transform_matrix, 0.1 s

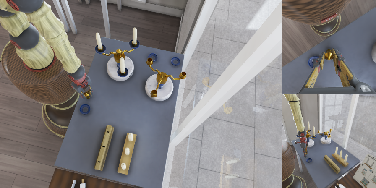R 323 -48 47, 0 0 -100, 34 94 0, 28. Camera 762 -411 1247, -11 38 -92, 92 39 5
matrix: -0.941 0.339 0.004 0.323 0.339 0.941 -0.004 -0.048 -0.005 -0.002 -1.000 0.047; gripper: 0.028

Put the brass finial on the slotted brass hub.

matrix: -0.949 0.314 0.010 0.325 0.314 0.949 0.001 -0.048 -0.009 0.004 -1.000 0.059; gripper: 0.019
